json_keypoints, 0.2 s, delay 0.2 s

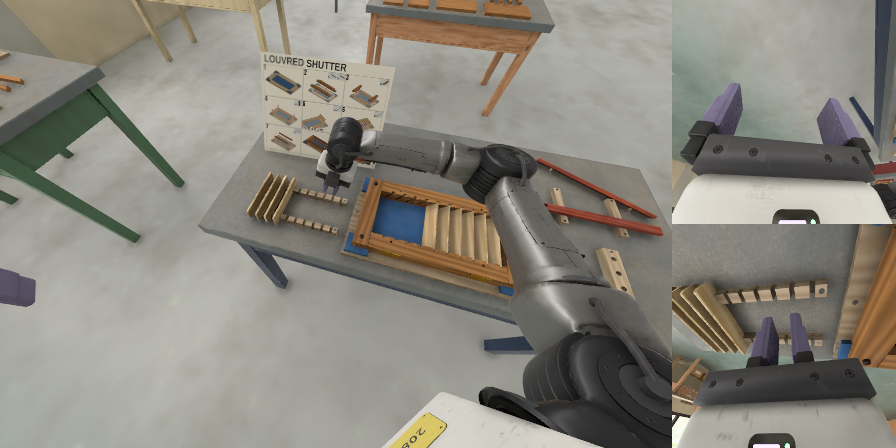R 576 -255 79, 15 13 -98, -75 -63 -20, 18. L 501 323 290, 0 0 -100, 0 -100 0, 94. Base. Head -33 60. Camera 216 -36 588, 42 -27 -87, -55 -84 0
{"right": {"points": [557.8, -271.3, 196.8, 590.2, -243.4, 83.1, 561.9, -267.4, 75.4]}, "left": {"points": [500.9, 323.0, 409.8, 500.7, 266.1, 289.8, 500.5, 380.1, 289.8]}, "base": [0.0, 0.0, 0.000], "head": [-0.577, 1.046]}

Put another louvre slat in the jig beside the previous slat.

{"right": {"points": [645.4, -187.5, 201.9, 662.7, -172.9, 82.6, 633.8, -197.4, 81.4]}, "left": {"points": [500.9, 323.3, 409.9, 500.8, 266.3, 289.9, 500.6, 380.3, 289.8]}, "base": [-0.1, 0.1, 0.000]}
